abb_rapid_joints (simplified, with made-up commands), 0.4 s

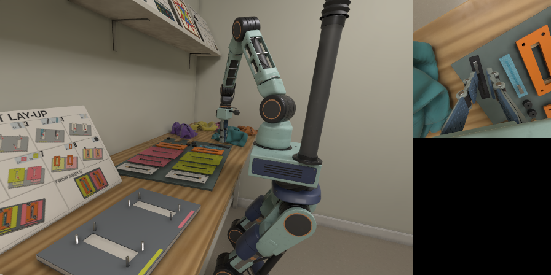R joints 25 27 -28 119 20 38 124, 304 -313 62, 0 0 -100, 18 98 0, 22. Torso joints 335. Base. Camera 47 845 359, 29 -93 -24, -95 -31 6
MoveAbsJ [24.8,27.2,-28.2,119.1,20.1,38.3,123.8], v10, fine, tool0;
g_MoveTo 22.0;
Set_torso [334.8];
Set_base [0.0,0.0,0.0];

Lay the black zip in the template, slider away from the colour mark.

MoveAbsJ [27.0,26.8,-28.5,120.2,20.2,37.5,121.0], v60, fine, tool0;
Set_base [0.1,0.0,0.0];
